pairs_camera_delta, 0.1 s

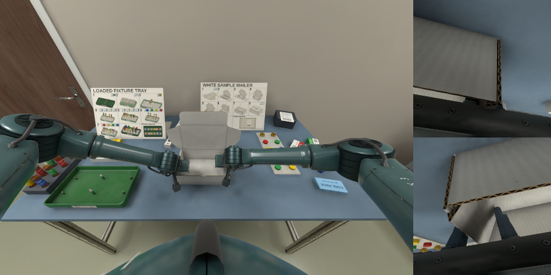R 91 126 655, 1 30 95, -100 0 1, 44. L -127 150 657, 1 32 95, -100 0 1, 9. Base. Head 0 40. Camera 559, 0 -77 -64

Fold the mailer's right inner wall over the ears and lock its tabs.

R: position x=+6 y=+6 z=+7 rotation rx=+0.0 ry=+0.1 rz=-0.2 grip=-25 | L: position x=-2 y=+10 z=+9 rotation rx=+1.6 ry=+0.2 rz=+0.0 grip=-9 | base forward=+0 left=+0 turn_left=+0.0
